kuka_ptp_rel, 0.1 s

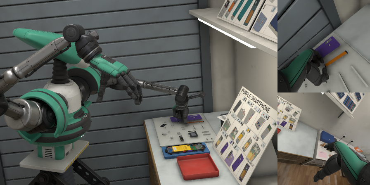R joints 20 118 20 94 -65 83 -167, 415 -412 1301, 0 0 -100, 100 0 0, 96, tips 15 -12 123, 21 106 124, 4 106 125, -13 107 122, -28 104 102. L joints 52 77 -57 88 48 -96 119, 425 580 859, 1 0 -100, 30 -95 1, 8, tips 17 -31 106, 18 -63 108, 6 -43 74, -10 -40 66, -22 -40 60. Torso joints 255. Base. Camera 797 -1554 1650, -26 93 -27, 96 25 -9

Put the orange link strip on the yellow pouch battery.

L: PTP_REL {A1 -0.10, A2 -0.14, A3 -0.05, A4 -0.13, A5 -0.07, A6 0.14, A7 0.09}
L: GRIP(7.9)
